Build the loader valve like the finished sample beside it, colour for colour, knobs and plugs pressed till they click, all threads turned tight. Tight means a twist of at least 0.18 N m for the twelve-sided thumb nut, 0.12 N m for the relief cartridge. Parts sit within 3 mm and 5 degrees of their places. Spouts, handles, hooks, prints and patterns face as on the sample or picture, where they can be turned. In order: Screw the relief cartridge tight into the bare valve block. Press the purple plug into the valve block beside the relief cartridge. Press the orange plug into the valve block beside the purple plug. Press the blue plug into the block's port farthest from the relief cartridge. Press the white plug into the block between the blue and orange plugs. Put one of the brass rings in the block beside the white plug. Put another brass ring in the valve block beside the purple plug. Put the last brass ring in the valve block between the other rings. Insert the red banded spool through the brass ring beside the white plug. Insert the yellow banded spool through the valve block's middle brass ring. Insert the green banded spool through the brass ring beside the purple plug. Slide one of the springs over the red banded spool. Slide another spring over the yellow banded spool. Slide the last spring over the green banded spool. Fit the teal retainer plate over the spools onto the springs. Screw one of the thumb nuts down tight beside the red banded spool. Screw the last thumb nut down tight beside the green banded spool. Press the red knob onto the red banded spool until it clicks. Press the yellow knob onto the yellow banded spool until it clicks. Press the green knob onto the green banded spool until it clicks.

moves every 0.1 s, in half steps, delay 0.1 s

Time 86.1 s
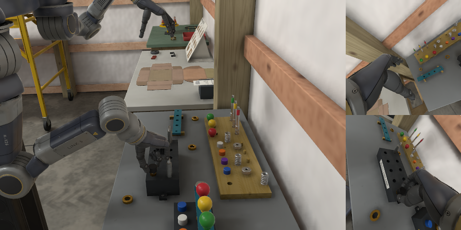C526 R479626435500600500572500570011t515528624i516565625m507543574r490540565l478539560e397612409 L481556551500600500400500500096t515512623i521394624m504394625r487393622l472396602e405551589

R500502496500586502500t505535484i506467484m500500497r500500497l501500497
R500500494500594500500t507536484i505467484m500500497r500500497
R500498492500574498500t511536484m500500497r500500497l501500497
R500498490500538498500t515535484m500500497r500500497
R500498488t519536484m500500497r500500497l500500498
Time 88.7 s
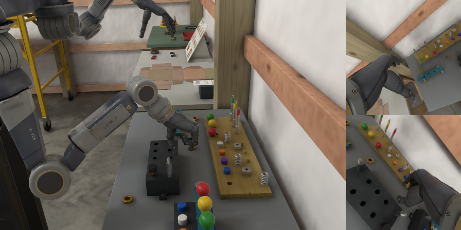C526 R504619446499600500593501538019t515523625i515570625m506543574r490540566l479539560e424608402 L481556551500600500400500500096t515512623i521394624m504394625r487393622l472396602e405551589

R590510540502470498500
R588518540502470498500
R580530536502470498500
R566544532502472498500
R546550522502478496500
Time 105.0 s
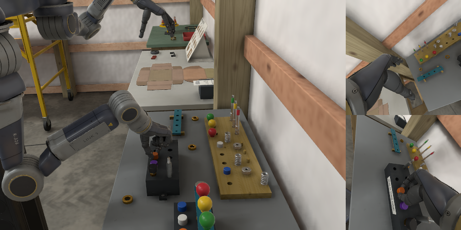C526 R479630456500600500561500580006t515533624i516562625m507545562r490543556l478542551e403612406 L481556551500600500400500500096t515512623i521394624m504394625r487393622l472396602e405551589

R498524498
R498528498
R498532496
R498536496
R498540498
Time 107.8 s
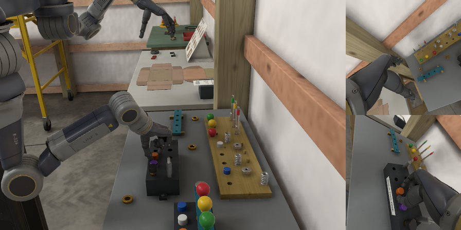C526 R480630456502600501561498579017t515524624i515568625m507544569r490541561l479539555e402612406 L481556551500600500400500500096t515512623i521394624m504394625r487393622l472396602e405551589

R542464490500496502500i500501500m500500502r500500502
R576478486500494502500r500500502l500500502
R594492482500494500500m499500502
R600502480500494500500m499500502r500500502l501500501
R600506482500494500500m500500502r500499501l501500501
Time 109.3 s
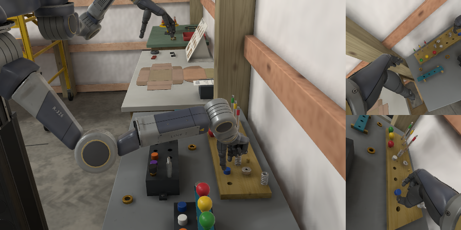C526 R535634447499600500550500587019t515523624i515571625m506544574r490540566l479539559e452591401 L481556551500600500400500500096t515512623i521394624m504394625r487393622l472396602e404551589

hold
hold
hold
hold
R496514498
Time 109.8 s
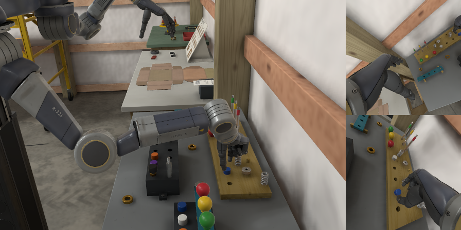C526 R535634447500600500550500587019t515523624i515571625m506544574r490540566l479539559e451591401 L481556551500600500400500500096t515512623i521394624m504394625r487393622l472396602e404551589

R498528498t500503500i500497500
R498526498t500504500i500496500
R498514498t500504500i500496500
R496506498t500504500i500496500
R498502498t500503500i500496500
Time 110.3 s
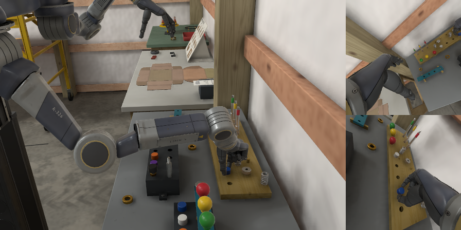C526 R535639447500600500550500587013t515527624i515567625m506544574r490540566l479539559e451592401 L481556551500600500400500500096t515512623i521394624m504394625r487393622l472396602e404551589

Rt500503500i500496500
R498498498t500503500i500496500
Rt500499500i500499500
Rt500508498i501491497m500500499r500500499l500500499
Rt501517495i502483494m500500497r500500497l500500497
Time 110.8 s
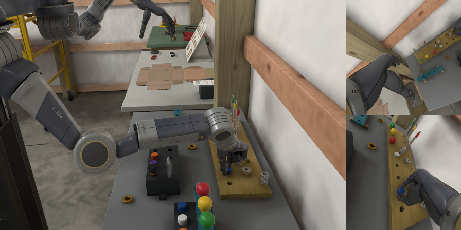C526 R535639447500600500550500587010t515529624i516564626m506544574r490540566l479539559e451592402 L481556551500600500400500500096t515512623i521394624m504394625r487393622l472396602e404551589

Rt502523492i503479492
Ri504479492m500500497r500500497l501500497
Rt503524491i504478491m500500497r500500497
R498494498i504477491m500500497r500500497l501501498
R498476498500498500500t503524491m500500497r500500497l500500498
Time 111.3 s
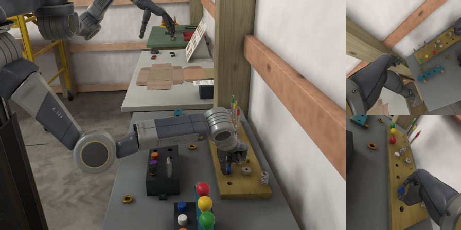C526 R535639447500600500550500587006t515532624i516562625m506544569r490540561l479540555e451592402 L481556551500600500400500500096t515512623i521394624m504394625r487393622l472396602e404551589

R494454500500492500500i504476490m500500497r500500497l500500498
R478440508500480500500t503525491m500500497l500500498
R462436518500470500500m500500497r500501498l500501498e510488490
R446444528500464500500e506492492
R436456532500462500500m500501498l500501499
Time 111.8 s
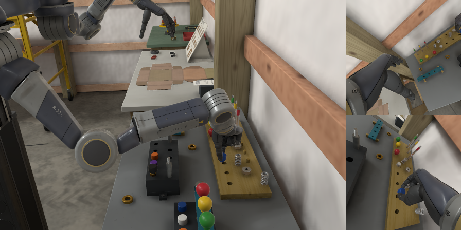C526 R530626450500600500535500594005t515532624i516561625m506544565r491540558l479540552e452590400 L481556551500600500400500500096t515512623i521394624m504394625r487393622l472396602e404551589

R430466536500462500500m500501498r499501499l500501499
R428472538500464502500
R428476538500464502500
R428478538500464502500r500502499
R426480538500462500500
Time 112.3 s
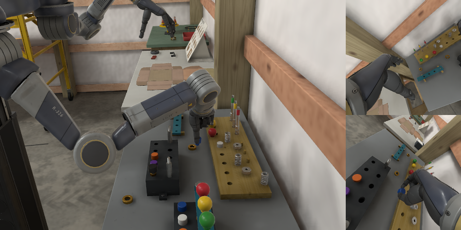C526 R511618461500600500500500600006t515533624i516561625m506545562r490541557l478542551e451592401 L481556551500600500400500500096t515512623i521394624m504394625r487393622l472396602e404551589

R426480538502462500500
R426482538500464502500
R426486538500464502500
R426496538500464500500
R428508538500464500500
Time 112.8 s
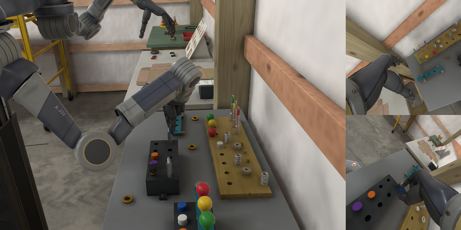C526 R491613472500600500466500594006t515533624i516561625m506545562r490543556l478542551e450593404 L481556551500600500400500500096t515512623i521394624m504394625r487393622l472396602e404551589

R440530530500464502500
R454550522502466502500
R472554512502474500500
R490542504500484500500
R496524498
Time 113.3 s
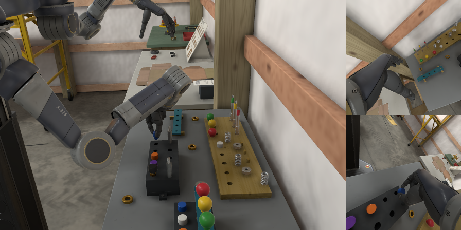C526 R479624478500600500440500580006t515533624i516561625m506545562r490543556l478542551e447596408 L481556551500600500400500500096t515512623i521394624m504394625r487393622l472396602e404551589

hold
hold
hold
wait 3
R498500498t505531485i506470485
R498504496t505533484i506468483
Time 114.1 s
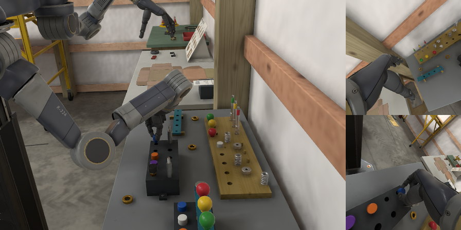C526 R479626478500600500439500579006t515533624i516561625m506545562r490543556l478542551e447596408 L481556551500600500400500500096t515512623i521394624m504394625r487393622l472396602e404551589

R498510496t505535483i507466483
R498510496
R498510498
R498510498
R498510498
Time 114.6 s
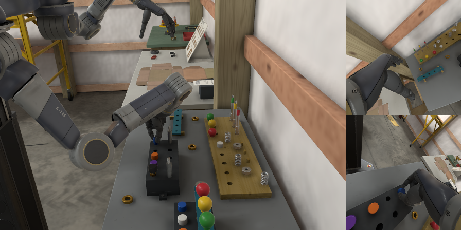C526 R479628478500600500439500579005t515533624i515561625m506545562r490543556l478542551e446597408 L481556551500600500400500500096t515512623i521394624m504394625r487393622l472396602e404551589

R498510498
R498510498
R500512498
R500516500
R500520500
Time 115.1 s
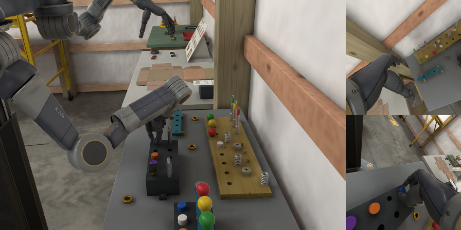C526 R479630478500600500439500579005t516533624i515561625m506545562r490543556l478542551e445597408 L481556551500600500400500500096t515512623i521394624m504394625r487393622l472396602e404551589

R500524500
R500526500
R500530500
R500534500
R500538500
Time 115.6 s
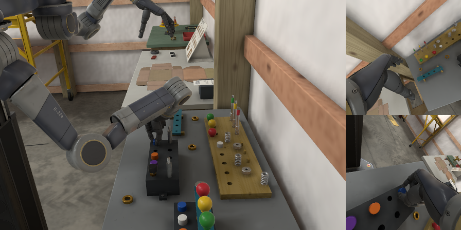C526 R479631478500600501439499579005t517533624i516561625m506545562r490543556l478542551e445597408 L481556550500600500400500500096t515512623i521394624m504394625r487393622l472396602e405551589

R500542500
R502500500498500500500
hold
R502506500
L498498498
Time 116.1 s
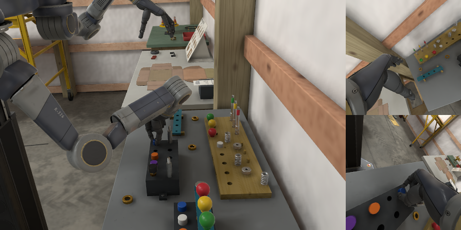C526 R479630478500600500439500579005t517533624i516560625m506545562r490543556l478542551e445597408 L481556551500600500400500500096t515512623i521394624m504394625r487393622l472396602e405551589

hold
hold
R500500500
R500494500
hold
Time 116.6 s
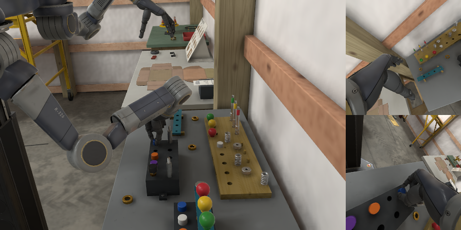C526 R479630478500600500439500579005t517533624i516560625m506545562r490543556l478542551e445597408 L481556551500600500400500500096t515512623i521394624m504394625r487393622l472396602e405551589

R500496500500500500500
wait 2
Rt501527489i505474488
Rt500510497i501491497
R500498500t500499500i500501500
Rt500498500i500502500
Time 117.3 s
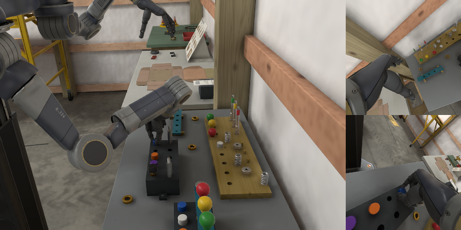C526 R479630478500600500439500579006t517532624i516561625m506545562r490543556l478542551e445597408 L481556551500600500400500500096t515512623i521394624m504394625r487393622l472396602e404551589

R500498498t500497500i500503500
Rt500497500i500504500
Rt499495500i500506500m500499505r500498504l500499504
Rt498496500i499504500m500499506r500499504l500499503
Rm500500506r500498507l501498506
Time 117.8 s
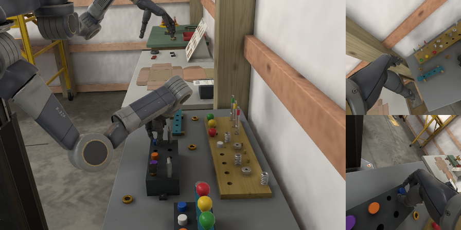C526 R479630478500600500439500579014t517527624i516567625m506545564r490542557l478541552e445597408 L481556551500600500400500500096t515512623i521394624m504394625r487393622l472396602e404551589

Rm500500506l500499503 Li499500500m500507500r500502500
Rm500500505r500499505l500500503 Li497500500m500533494r500520501l501508504
Rm500499504r500500502l500500502 Li495500500m501555473r501551487l503537506
Rm500500502r500500502 Lm502549457r502561457l507561486
Li497500500m502525462r502540448l506552460
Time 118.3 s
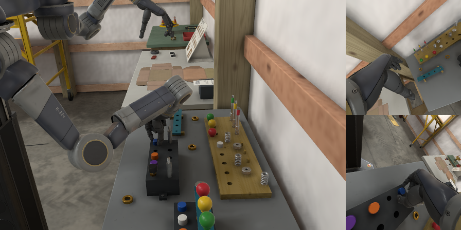C526 R479630478500600500439500579017t515525624i515569625m507543573r490540565l478540558e445597408 L481556551500600500400500500084t515512623i518395624m504431616r488420621l473410608e404551589

Rl501500501 Lm501507480l504524456
Lm500502493r501501488l500503475
Lm500501495r500500498l500500492
R498496498 L500500496t500496501i500508501r500500497l500499495
R498476496500504500500 L508514484500504500500t500488501i500516501
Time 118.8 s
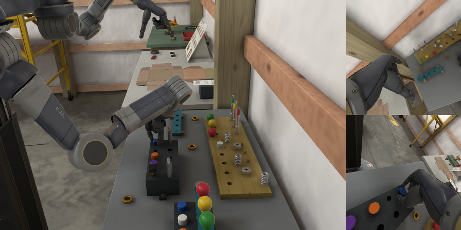C526 R479630478500600500439500579017t515524624i515569625m507543574r490540566l479539559e445597408 L481556551500600500400500500071t515512623i515395624m506457577r490460570l479462563e404551589

R498456488500508500500 L522530468500510500500t500487501i500515501
R496450458500518500500 L536548452500516500500t500487500i500513500
R492452428500528500500 L544560440500520500500t500488500i500513500
R488458408500534500500 L548564434500520498500t500487500i500512500e544532484
R488462402500536500500 L550566434500520498500t500488500i500512500e544530482
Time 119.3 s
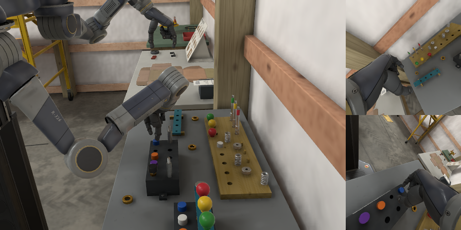C526 R478620470500600500450500586017t515524624i515569625m507543574r490540566l479539559e442599404 L489566542499600500401499511042t515494624i515418625m506457575r490460567l478461559e412556587

R488466400500536500500 L550568436500522498500t500489500i500505500e546530478
R490470400498536502500e458512454 L550568436500522498500t500491500i500505500
R490472400498534502500e464502440 L550568436500520498500t500493499i501511498m500500499r500499498
R490472398498534502500e464498436 L550568434500520498500t500499500i500502500r500500499
R488472398500536500500e462494436 L550568434500522498500t500494499i500506499
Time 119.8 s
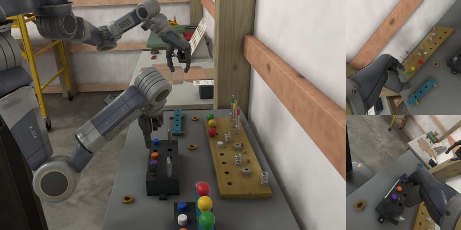C526 R476611443500600500482500598017t515524624i515569625m507543574r490540566l479539559e429604392 L503585524500600500405500531019t515478624i516431625m506457574r490460566l478461559e425564581

R488470398500536500500e460490436 L550566436500522498500t501480495i502517495m500500498r500500498l501500498
R488470400500534500500e460484434 L550566436500520498500t500500501i500497500m500500501r500500501l501500500
R490472400500534502500e458478432 L550568436500520500500t500507502r500500501
R490472400498536502500e456472430 L552568438500522498500i498488503
R490470400498536500500e450464430 L552568438500522498500
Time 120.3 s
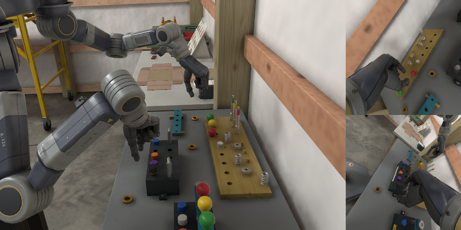C526 R473603416500600501515499599017t515524624i515569625m507543574r490540566l479539559e417601374 L517604507499600500413499549012t515473624i516434624m506457574r490460566l479461559e438570571

R490472404500534500500e446460432 L550568440500520498500
R490474412500532500500e446456436 L548568440500520498500
R492480430500526500500e454460450 L546570446498520498500
R494486454500516500500e468468466 L540570454498518498500
R496492478500508500500e484482482 L524560472498512498500
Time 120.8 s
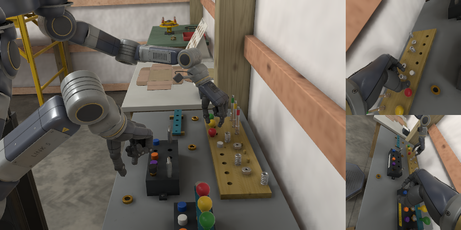C526 R471596391500600500544500590017t515524624i515569625m507543574r490540566l479539559e402591357 L531624490500600501425499566018t515477625i515430626m506457575r490460566l479461559e451574556

L512542490500508498500
L504520500
L498506502
hold
hold
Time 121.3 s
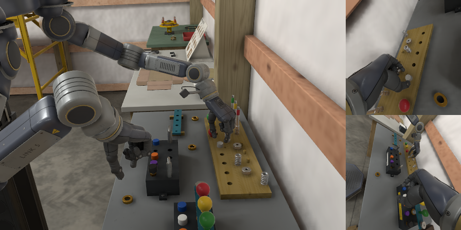C526 R471595389500600500547500588017t515524624i515569625m507543574r490540566l479539559e400589355 L535634486500600501430500571018t515477625i515430626m506457575r490460566l479461559e454577550

hold
hold
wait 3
R496500504 L496496500
hold
hold
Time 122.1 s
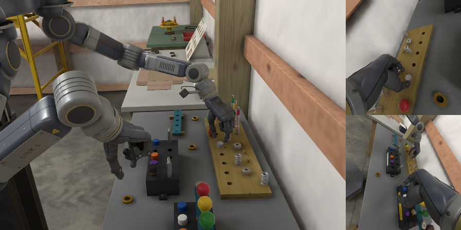C526 R471595389500600500547500588017t515524624i515569625m507543574r490540566l479539559e400589355 L535634486500600501430500571018t515477625i515430626m506457575r490460566l479461559e454577550

L498498502
hold
L498500502
L500514504498500502500
L500528506t500493500i500505500
L500526504t500492500i500506500
L498518502t500493500i500506500
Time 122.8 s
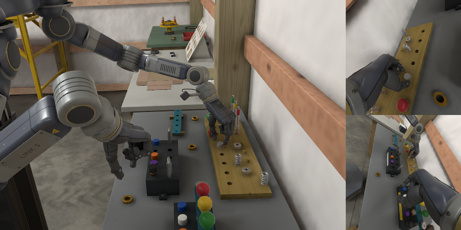C526 R471595389500600500547500588017t515524624i515569625m507543574r490540566l479539559e400589356 L535638487499600500429500571014t515474625i515432626m506457575r490460566l479461559e454578549

Lt500494500i501506500
Lt499494500i500504500
Lt500490497i501510497m500500499r500500499
Lt502481493i503519493m500500497r500500497l500500497
Lt503473488i505527488
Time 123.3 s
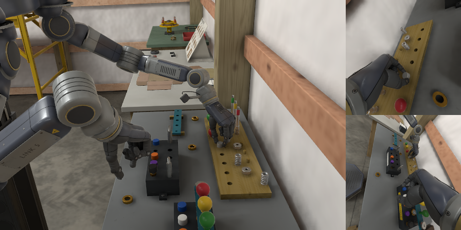C526 R471595389500600500547500588017t515524624i515569625m507543574r490540566l479539559e400589356 L535639487499600500429500571006t515468625i515437626m506457574r490460566l479461559e453579548

Lm500500497r500500497
Lt503472489i504527489m500500497r500500497l501500498
Lm500500497l501499498
Lt504473489m500500497r500500497l501499498
Li501528488m500500497l500500498
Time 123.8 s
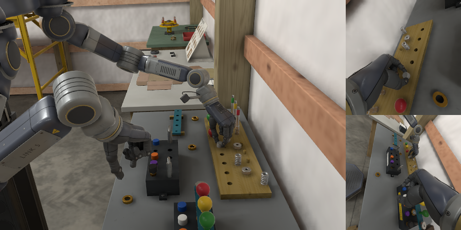C526 R471595389500600500547500588017t515524624i515569625m507543574r490540566l479539559e400589356 L535639487500600500429500571004t513467624i520438626m506457569r490460561l479460555e453579548

L498496500t508474489m500500497r500499497l500500498
L498476500
L494450500t508473489i503527488m500500497r500499498l500499498
L480428496e500476526
R498498502 L460416488e494474534
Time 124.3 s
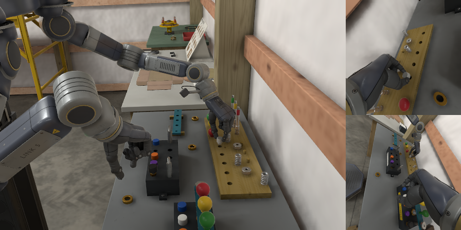C526 R471596389500600500547500588017t515524624i515569625m507543574r490540566l479539559e400589356 L534632486500600500429500571005t518467624i515438626m506457564r490459557l479459552e453577550

L434424480t501473489m500499499r499499499l500499499e486482534
L414440472e478494532
L404458468e476504526
L400468466m500499500r500498499e476510520
L396476464e476514514
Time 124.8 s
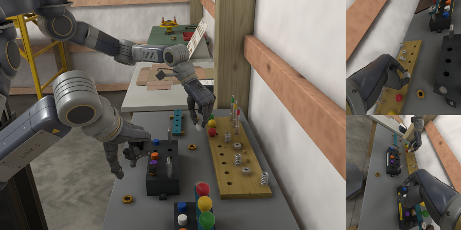C526 R471595389500600500547500588017t515524624i515569625m507543574r490540566l479539559e400589356 L514615479500600500429500571006t518467624i515438626m506456563r490458556l478458551e449574559

L396480464e478516508
L394490464e480520502
L398504466e480526496
L412532470e472534492
L432554478t500473489e466538490
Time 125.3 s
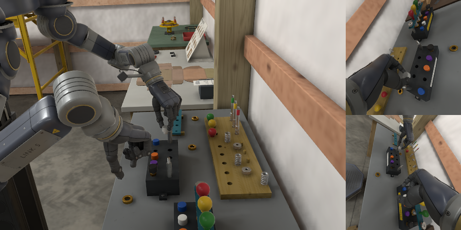C526 R471595389500600500547500588017t515524624i515569625m507543574r490540566l479539559e400589355 L486614470500600500429500571006t518467624i515438626m506455563r490457555l478458551e442580561

L460556486e470532494
L484546496e478520496
L496528502500500500500e490508498
hold
hold
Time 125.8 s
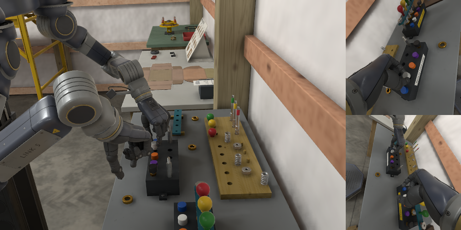C526 R471595389500600500547500588017t515524624i515569625m507543574r490540566l479539559e400589355 L479625467500600500429500571006t517467624i515438626m506455563r490457555l478458551e435587559

hold
L498498500t499473489
hold
hold
Lt502469487i506532485
